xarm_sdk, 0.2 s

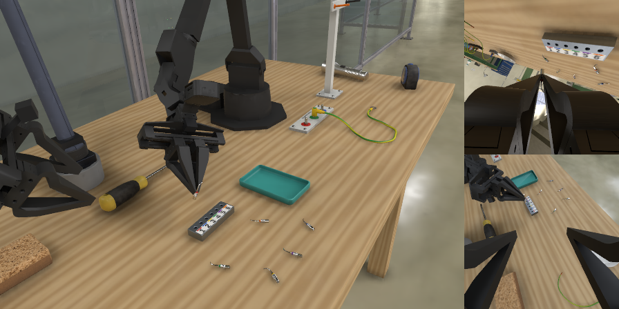R 309 -120 183, 17 67 -73, 95 -30 -6, 66. L 296 63 78, 74 -43 -52, 27 89 -36, 4. Camera 685 -253 408, -60 63 -49, 74 67 -5
right.set_servo_cartesian([309.5, -119.9, 183.2, -175.2, -43.2, 68.9])
right.set_gripper_position(850)
left.set_servo_cartesian([296.2, 63.3, 78.0, -145.2, 51.0, -168.6])
left.set_gripper_position(48)

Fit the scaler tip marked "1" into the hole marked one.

right.set_servo_cartesian([309.5, -119.9, 183.1, -175.2, -43.2, 68.9])
left.set_servo_cartesian([294.2, 56.9, 72.5, -163.5, 58.4, -193.3])
left.set_gripper_position(8)
